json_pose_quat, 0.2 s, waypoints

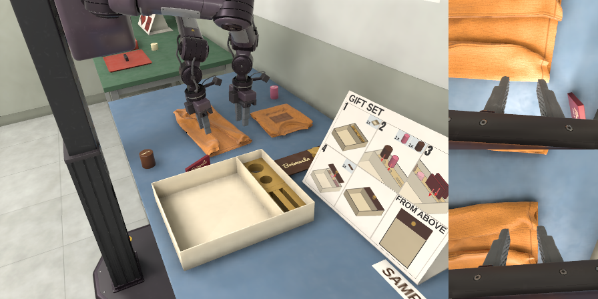R 438 -122 90, -8 0 -100, 11 -99 -1, 38. L 303 -105 90, 11 0 -99, 8 -100 1, 38. Base. Camera -7 -1185 706, 27 80 -54, 92 -38 -9
{"right": {"position": [0.438, -0.122, 0.090], "rotation": [0.002, -0.998, -0.054, 0.042], "gripper": 0.038}, "left": {"position": [0.303, -0.105, 0.090], "rotation": [0.001, 0.998, 0.040, 0.055], "gripper": 0.038}, "base": [0.000, 0.000, 0.000]}

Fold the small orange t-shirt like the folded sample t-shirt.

{"right": {"position": [0.436, -0.118, 0.089], "rotation": [0.002, -0.998, -0.052, 0.045]}, "left": {"position": [0.301, -0.119, 0.089], "rotation": [0.002, 0.998, 0.040, 0.056]}, "base": [0.000, 0.000, -0.001]}
